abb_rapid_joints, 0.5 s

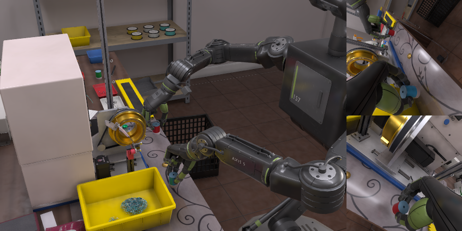R joints 51 66 -53 114 51 -70 44, 493 -313 71, -2 -2 -100, 100 0 -2, 22, tips 15 27 124, 24 63 125, 6 65 125, -10 40 59, -21 39 54. L joints 80 27 -90 94 77 -43 -32, 525 -23 67, 42 -2 -91, 4 100 0, 22, tips 16 -27 124, 24 -64 125, 6 -65 126, -10 -41 59, -21 -40 54. Torso joints 315. Camera 826 804 811, -29 -81 -52, -94 34 0
T_ROB_R: MoveAbsJ [50.7,65.9,-52.5,113.5,51.0,-70.5,44.3], vmax, fine, tool0;
T_ROB_R: g_MoveTo 22.3;
T_ROB_R: Set_thumb [14.8,26.9,124.3];
T_ROB_R: Set_index [23.7,63.0,125.2];
T_ROB_R: Set_middle [6.1,65.5,124.8];
T_ROB_R: Set_ring [-9.6,40.0,59.4];
T_ROB_R: Set_little [-21.0,39.4,53.9];
T_ROB_L: MoveAbsJ [80.3,27.3,-90.0,94.1,76.8,-42.7,-31.7], vmax, fine, tool0;
T_ROB_L: g_MoveTo 22.4;
T_ROB_L: Set_thumb [15.5,-27.3,124.3];
T_ROB_L: Set_index [23.6,-64.3,125.2];
T_ROB_L: Set_middle [6.2,-65.1,125.8];
T_ROB_L: Set_ring [-10.0,-40.5,59.0];
T_ROB_L: Set_little [-21.2,-40.1,53.6];
Set_torso [314.6];

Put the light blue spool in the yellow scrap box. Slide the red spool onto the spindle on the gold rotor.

T_ROB_R: MoveAbsJ [57.2,66.2,-51.9,114.1,56.2,-75.8,42.8], vmax, fine, tool0;
T_ROB_R: g_MoveTo 7.3;
T_ROB_R: Set_thumb [15.8,37.9,121.3];
T_ROB_R: Set_index [22.8,57.6,123.6];
T_ROB_R: Set_middle [6.0,61.8,123.6];
T_ROB_R: Set_ring [-10.1,41.4,56.6];
T_ROB_R: Set_little [-21.1,40.4,51.5];
T_ROB_L: MoveAbsJ [85.7,27.6,-89.2,95.4,81.5,-45.8,-31.3], vmax, fine, tool0;
T_ROB_L: g_MoveTo 7.7;
T_ROB_L: Set_thumb [16.4,-40.2,120.8];
T_ROB_L: Set_index [22.7,-57.9,123.5];
T_ROB_L: Set_middle [5.7,-57.7,122.9];
T_ROB_L: Set_ring [-10.0,-41.7,56.6];
T_ROB_L: Set_little [-21.3,-41.1,51.3];
